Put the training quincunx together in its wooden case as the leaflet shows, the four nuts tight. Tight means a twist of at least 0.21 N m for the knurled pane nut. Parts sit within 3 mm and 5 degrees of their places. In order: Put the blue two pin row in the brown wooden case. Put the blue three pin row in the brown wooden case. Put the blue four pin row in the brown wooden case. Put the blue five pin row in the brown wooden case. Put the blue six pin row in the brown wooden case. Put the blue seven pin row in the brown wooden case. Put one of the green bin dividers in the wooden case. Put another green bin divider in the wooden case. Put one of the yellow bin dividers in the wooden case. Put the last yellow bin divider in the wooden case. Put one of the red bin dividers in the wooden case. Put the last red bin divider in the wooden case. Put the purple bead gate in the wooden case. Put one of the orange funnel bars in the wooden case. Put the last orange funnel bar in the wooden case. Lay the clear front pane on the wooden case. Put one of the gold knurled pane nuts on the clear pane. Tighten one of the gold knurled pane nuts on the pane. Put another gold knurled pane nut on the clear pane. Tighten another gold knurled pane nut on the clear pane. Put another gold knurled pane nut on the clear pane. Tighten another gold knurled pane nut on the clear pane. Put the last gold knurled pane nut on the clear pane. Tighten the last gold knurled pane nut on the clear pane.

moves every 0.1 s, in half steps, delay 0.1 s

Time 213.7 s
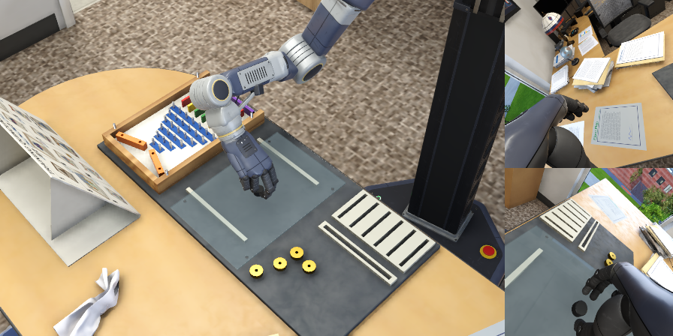C549 R492782478501600500567500426036t515521624i523572625m506572625r490541566l478539560e519753549 L624694407500600500558500582096t515512623i521394624m504394625r487393622l472396602e689702428

R500518500t500504500i500496500
R501512501m500496500
Rt500503500i500496500m500496500
R500500503t500503500i500496500m500496500
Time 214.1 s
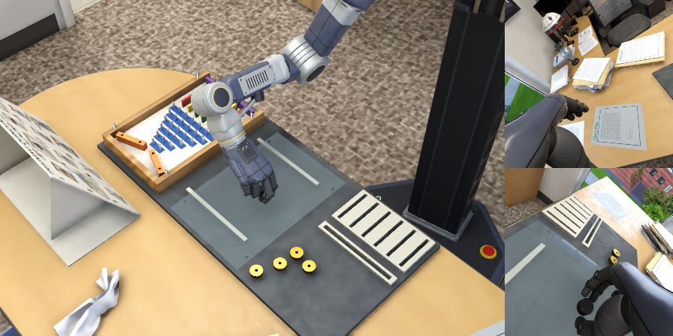C549 R492786478500600500567500426028t515525624i523568625m506568625r490541566l478539560e521754549 L624694407500600500558500582096t515512623i521394624m504394625r487393622l472396602e689702428

Rt500503500i500496500m500496500
Rt500503500i500496500m500496500
Rt500503500i500496500m500496500
Rt500503500i500501500m501500500
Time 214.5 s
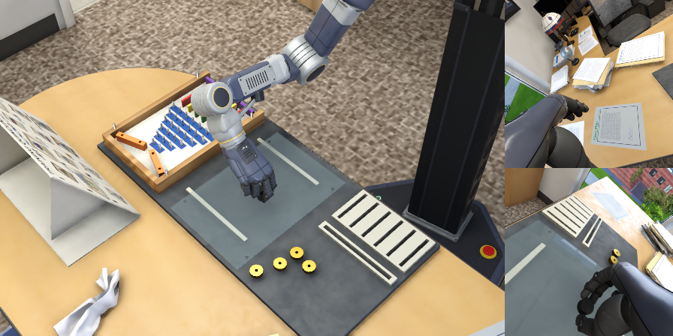C549 R492786478500600500567500426020t515528624i524564625m506563625r490541566l478539560e521754549 L624694407500600500558500582096t515512623i521394624m504394625r487393622l472396602e689702428

Rt500499500i500501500m501500500
Rt501509498i499495499m500495498r500500499l501501499
Rt502519494i499489497m499489496r500500497l501500497
Rm499490496l501500497
R501494501t501519494i499490497m499490496r500500497l501500497
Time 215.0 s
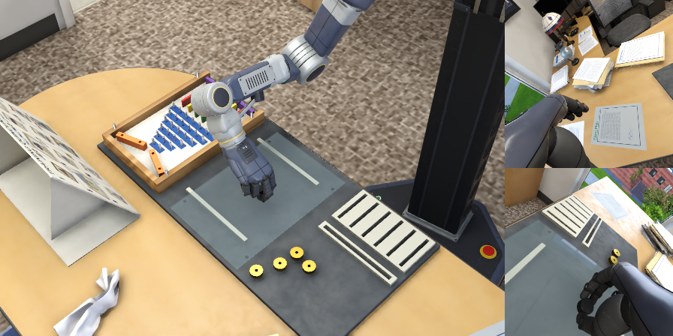C549 R492786478500600500567500426016t515530624i524562625m506562625r490541564l479539558e521754549 L624694407500600500558500582096t515512623i521394624m504394625r487393622l472396602e689702428

R501484501i498490497r500500497l501500497
R499464501t502521493m500489496
R500444503t502523492i498488496m500488495r500500497l500500498
R500432503t503526490i498487495m500487494l500500498e472484502
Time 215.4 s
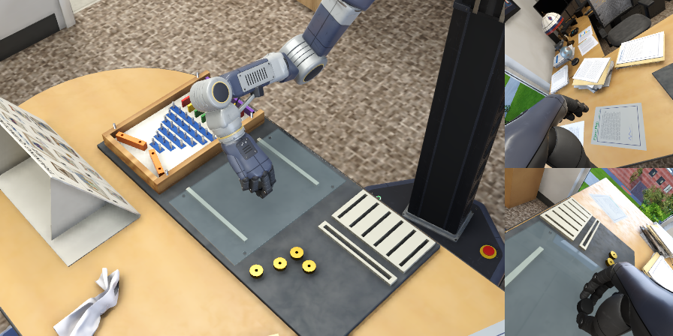C549 R492781478500600500567500426016t515531624i524562625m506561625r490540561l480539554e520754549 L624694407500600500558500582096t515512623i521394624m504394625r487393622l472396602e689702428

R496430507r500501497l500501498
R484442521
R469458540l500501499e471478522
R452474560r499501498l500501499e465466550
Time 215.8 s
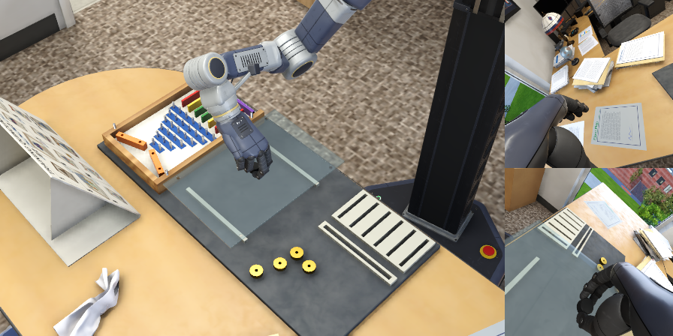C549 R489768481500600500567500426015t515531624i524562625m506561625r490541558l479540552e514750550 L624694407500600500558500582096t515512623i521394624m504394625r487393622l472396602e689702428

R436486578e460454571
R426494590500500500500e461446578
R421496597t502526490r500502499l500501499e466442574
R421496597e473446556
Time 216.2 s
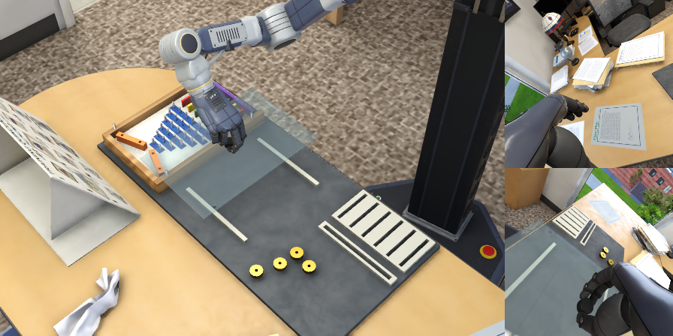C549 R475766499500600500567500426015t515531624i524562625m506561625r490542556l479541551e506741564 L624694407500600500558500582096t515512623i521394624m504394625r487393622l472396602e689703428

R420498596e473444545
R426498590e474446533
R434500582e477456519
R449504565
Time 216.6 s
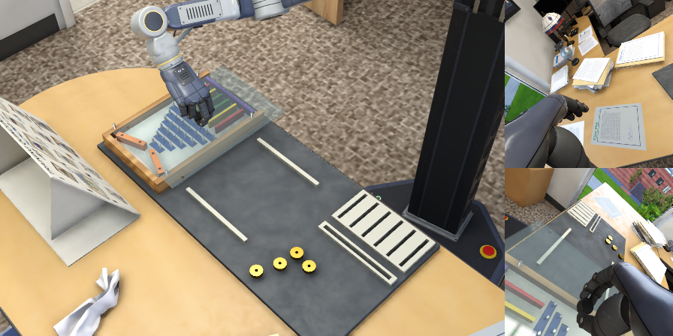C549 R459766517500600500567499426015t515531624i524562625m506561625r490543556l478542550e500729575 L624694407500600500558500582096t515512623i521394624m504394625r487393622l472396602e689703428

R462508547
R475510532
R487510518
R496508507
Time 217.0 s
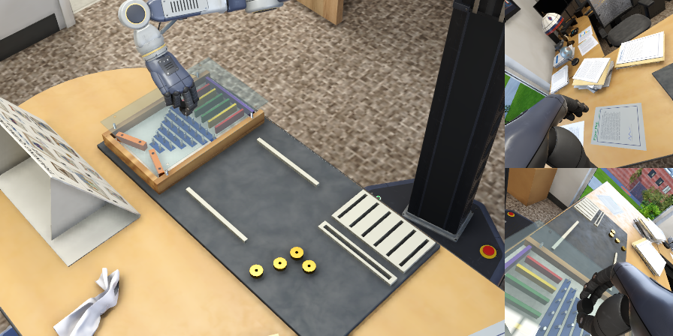C549 R449769529501600500567499426015t515531624i524562625m506561625r490543556l478542550e497724575 L624694407500600500558500582096t515512623i521394624m504394625r487393622l472396602e689703428

R500504503
hold
R503498500
hold
hold
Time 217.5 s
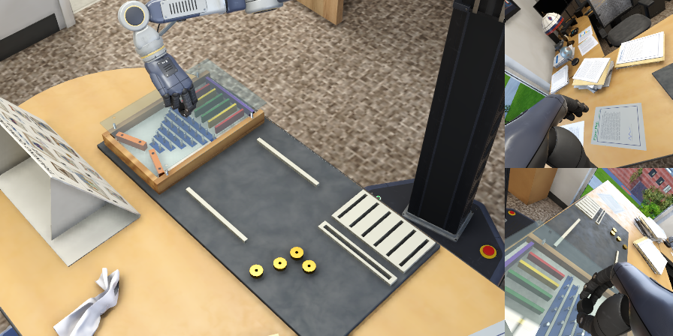C549 R448770529500600500567500426015t515531624i524562625m506561625r490543556l478542550e497724575 L624694407500600500558500582096t515512623i521394624m504394625r487393622l472396602e689702428

hold
R501498501
R501500501
R500504503499498501500
R500506506500498503500
R500506506
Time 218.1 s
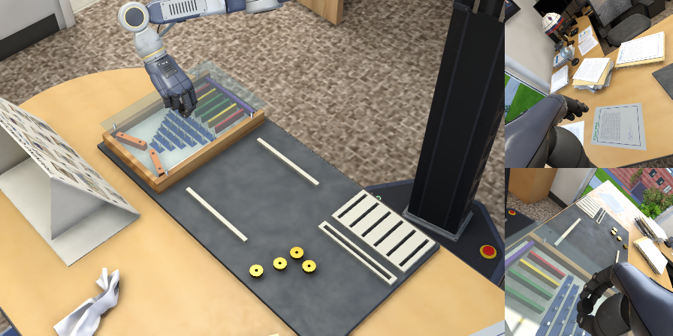C549 R448771530500600500567500426015t515531624i524562625m506561625r490543556l478542550e497724575 L624694407500600500558500582096t515512623i521394624m504394625r487393622l472396602e689702428

R498504504
R499502501499498501500
R500500503
R501498501
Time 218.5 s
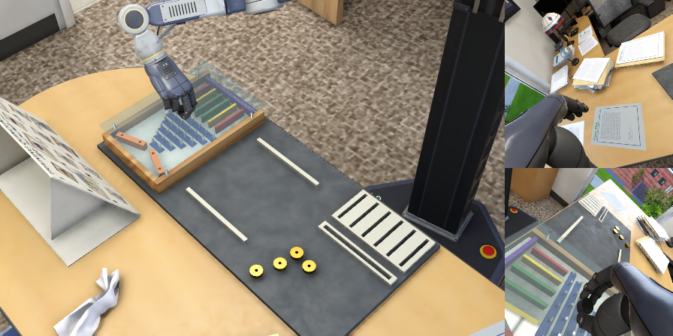C549 R447773530499600499568500427015t515531624i524562625m506561625r490543556l478542550e497724574 L624694407500600500558500582096t515512623i521394624m504394625r487393622l472396602e689702428

hold
hold
hold
hold
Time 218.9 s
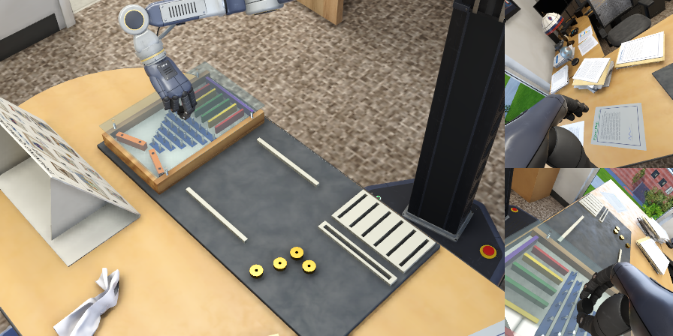C549 R447773531499600499568500427015t515531624i524562625m506561625r490543556l478542550e497725574 L624694407500600500558500582096t515512623i521394624m504394625r487393622l472396602e689702428

R501498501
hold
R503498500499500501500
R503500500
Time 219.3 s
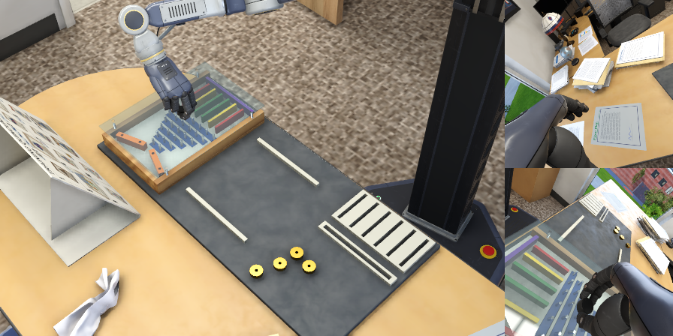C549 R447774531499600499568500427015t515531624i524562625m506561625r490543556l478542550e497725574 L624694407500600500558500582096t515512623i521394624m504394625r487393622l472396602e689702428

hold
R501498501
R501498501500498500500
R501498501
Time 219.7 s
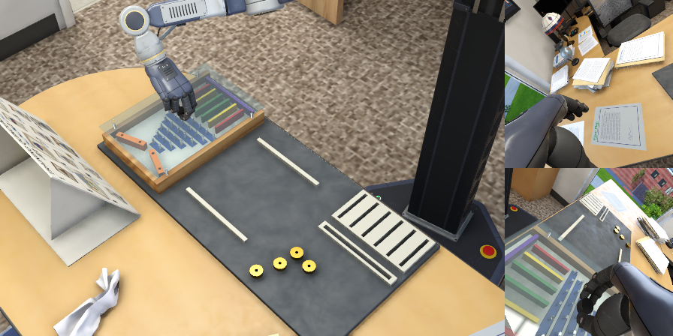C549 R447774531498600499568500427015t515531624i524562625m506561625r490543556l478542550e497725574 L624694407500600500558500582096t515512623i521394624m504394625r487393622l472396602e689702428

hold
R503498500
R503498500500502500500
R503498500500504500500
